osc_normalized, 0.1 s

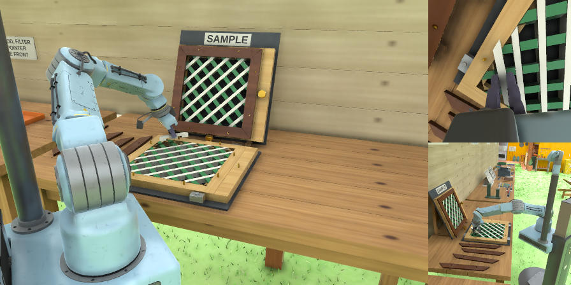R 435 536 73, 38 -2 -92, -5 -100 0, 11. Base. Camera -24 -606 524, 45 81 -37, 87 -49 0

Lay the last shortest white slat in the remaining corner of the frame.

[-0.025, 0.020, -0.031, 0.000, 0.000, 0.000, 1.00, 0.000, 0.000, 0.000]
